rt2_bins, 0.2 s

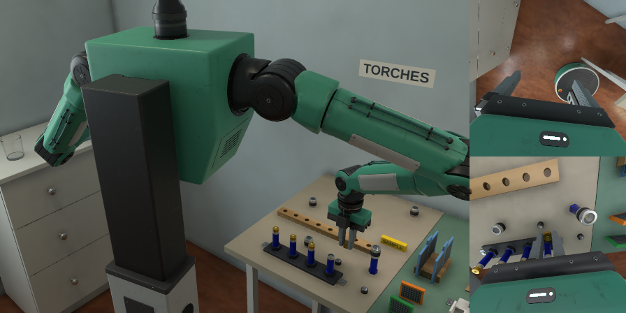R 290 -373 867, 0 0 -100, -25 -97 0, 18. L 453 478 993, 0 0 -100, 0 -100 0, 110. Base. Camera -763 -580 1661, 79 42 -44, 45 -89 -4

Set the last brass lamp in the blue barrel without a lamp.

0 100 140 137 128 128 128 226 128 128 128 128 128 128 0 128 128 128
